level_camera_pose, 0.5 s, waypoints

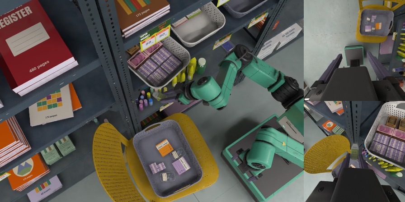R 19 1124 464, -61 77 17, 38 9 92, 26. L 294 1133 184, 0 100 0, -55 0 83, 80. Camera 2200, -3 93 37, 100 3 0
R505781366439577517538509592026 L573783296500600500445500583080

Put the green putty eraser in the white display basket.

R496786392450583527556507582018
